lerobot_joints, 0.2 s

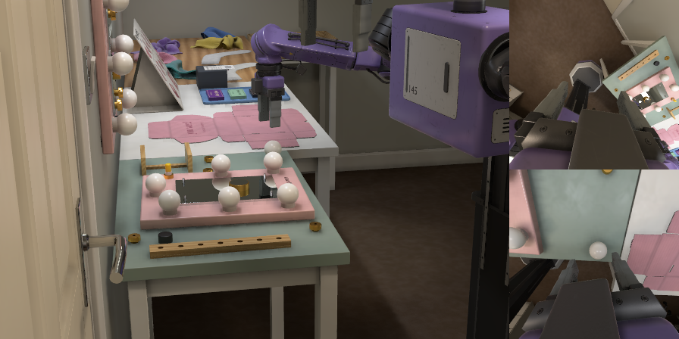R joints 125 132 67 109 -66 -125 21, 235 -619 114, 1 0 -100, 5 -100 0, 65. L joints 154 40 59 99 94 123 -146, 419 180 454, 0 0 -100, 46 -89 0, 94. Torso joints 765. Base. Camera 967 1364 662, -31 -90 -31, -94 33 -2
{"right_j1.pos": 125.0, "right_j2.pos": 132.3, "right_j3.pos": 66.6, "right_j4.pos": 109.1, "right_j5.pos": -66.2, "right_j6.pos": -125.1, "right_j7.pos": 21.0, "right_grip.pos": 69, "left_j1.pos": 153.9, "left_j2.pos": 40.0, "left_j3.pos": 58.6, "left_j4.pos": 98.5, "left_j5.pos": 94.3, "left_j6.pos": 122.8, "left_j7.pos": -146.2, "left_grip.pos": 100, "t1.pos": 765.0, "forward.pos": 0.0, "left.pos": 0.0, "turn_left.pos": 0.0}

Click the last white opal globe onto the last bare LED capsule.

{"right_j1.pos": 129.1, "right_j2.pos": 136.3, "right_j3.pos": 61.3, "right_j4.pos": 106.4, "right_j5.pos": -74.5, "right_j6.pos": -121.0, "right_j7.pos": 14.8, "right_grip.pos": 69, "left_j1.pos": 153.8, "left_j2.pos": 40.1, "left_j3.pos": 58.6, "left_j4.pos": 98.7, "left_j5.pos": 94.3, "left_j6.pos": 122.6, "left_j7.pos": -146.0, "left_grip.pos": 100, "t1.pos": 766.2, "forward.pos": -0.1, "left.pos": 0.0, "turn_left.pos": 0.0}
